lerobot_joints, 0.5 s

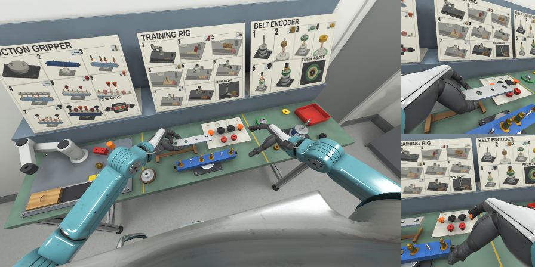R joints -33 48 7 129 32 -33 71, 365 -285 127, 30 63 -72, 90 -43 0, 96, tips 15 -12 123, 21 106 124, 4 106 125. L joints 16 19 -41 107 23 -47 62, 434 -18 108, 0 -73 -68, -100 0 0, 14, tips 15 -26 124, 15 -67 125, 6 -44 63. Torso joints 419. Base. Head -14 54. Camera 106 -18 615, 56 -14 -81, -25 -97 0
{"right_j1.pos": -32.7, "right_j2.pos": 48.2, "right_j3.pos": 7.1, "right_j4.pos": 129.5, "right_j5.pos": 31.5, "right_j6.pos": -33.2, "right_j7.pos": 71.3, "right_grip.pos": 100, "right_thumb_x.pos": 14.8, "right_thumb_y.pos": -12.5, "right_thumb_z.pos": 122.8, "right_index_x.pos": 21.0, "right_index_y.pos": 105.8, "right_index_z.pos": 124.2, "right_middle_x.pos": 4.3, "right_middle_y.pos": 105.8, "right_middle_z.pos": 125.0, "left_j1.pos": 16.2, "left_j2.pos": 19.2, "left_j3.pos": -40.8, "left_j4.pos": 107.3, "left_j5.pos": 22.6, "left_j6.pos": -47.0, "left_j7.pos": 61.9, "left_grip.pos": 15, "left_thumb_x.pos": 15.1, "left_thumb_y.pos": -26.3, "left_thumb_z.pos": 123.9, "left_index_x.pos": 15.2, "left_index_y.pos": -67.5, "left_index_z.pos": 124.9, "left_middle_x.pos": 6.3, "left_middle_y.pos": -43.5, "left_middle_z.pos": 63.4, "t1.pos": 418.7, "forward.pos": 0.0, "left.pos": 0.0, "turn_left.pos": 0.0, "pan.pos": -14.3, "tilt.pos": 54.4}

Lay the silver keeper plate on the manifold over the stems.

{"right_j1.pos": -32.6, "right_j2.pos": 48.2, "right_j3.pos": 7.1, "right_j4.pos": 129.5, "right_j5.pos": 31.5, "right_j6.pos": -33.2, "right_j7.pos": 71.4, "right_grip.pos": 100, "right_thumb_x.pos": 14.9, "right_thumb_y.pos": -12.5, "right_thumb_z.pos": 122.8, "right_index_x.pos": 21.2, "right_index_y.pos": 105.8, "right_index_z.pos": 124.1, "right_middle_x.pos": 4.3, "right_middle_y.pos": 106.1, "right_middle_z.pos": 124.8, "left_j1.pos": 10.9, "left_j2.pos": 9.2, "left_j3.pos": -49.1, "left_j4.pos": 110.4, "left_j5.pos": 3.1, "left_j6.pos": -52.2, "left_j7.pos": 71.5, "left_grip.pos": 0, "left_thumb_x.pos": 17.1, "left_thumb_y.pos": -44.3, "left_thumb_z.pos": 118.8, "left_index_x.pos": 17.4, "left_index_y.pos": -49.9, "left_index_z.pos": 119.1, "left_middle_x.pos": 6.3, "left_middle_y.pos": -44.0, "left_middle_z.pos": 63.0, "t1.pos": 418.8, "forward.pos": -0.2, "left.pos": 0.1, "turn_left.pos": 0.0, "pan.pos": -14.4, "tilt.pos": 54.4}
